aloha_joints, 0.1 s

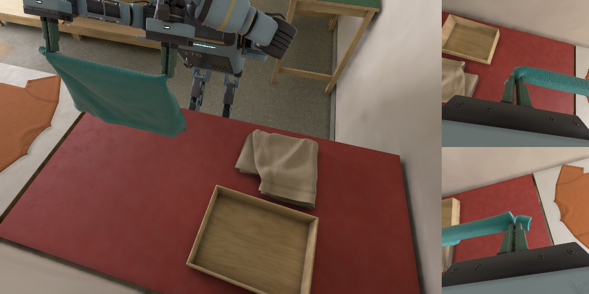R joints 155 46 -74 90 88 -103 44, 558 -286 427, 59 0 -81, 1 -100 0, 4. L joints 154 18 -73 83 84 -105 63, 559 73 417, 58 0 -81, 0 -100 0, 6. Torso joints 323. Base. Camera 992 348 833, -50 -15 -85, -28 96 0
[2.687, 0.309, -1.276, 1.440, 1.460, -1.831, 1.101, 0.06, 2.710, 0.803, -1.291, 1.579, 1.530, -1.805, 0.760, 0.04, 0.323, 0.000, 0.000, 0.000]

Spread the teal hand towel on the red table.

[2.687, 0.310, -1.276, 1.441, 1.460, -1.832, 1.100, 0.06, 2.710, 0.802, -1.292, 1.579, 1.528, -1.807, 0.762, 0.05, 0.323, 0.000, 0.000, 0.000]
